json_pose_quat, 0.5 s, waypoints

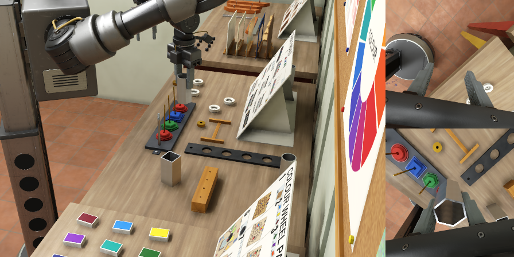R 408 -127 212, 1 0 -100, 47 -88 1, 43. L 380 389 182, 0 0 -100, 100 0 0, 56. Base. Camera 64 -1429 860, 24 82 -52, 96 -27 2
{"right": {"position": [0.408, -0.127, 0.212], "rotation": [0.003, 0.971, 0.240, 0.005], "gripper": 0.043}, "left": {"position": [0.380, 0.389, 0.182], "rotation": [0.002, 0.706, 0.709, 0.001], "gripper": 0.056}, "base": [0.000, 0.000, 0.000]}

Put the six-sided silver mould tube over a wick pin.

{"right": {"position": [0.374, -0.064, 0.222], "rotation": [0.001, 0.966, 0.260, 0.001], "gripper": 0.033}}
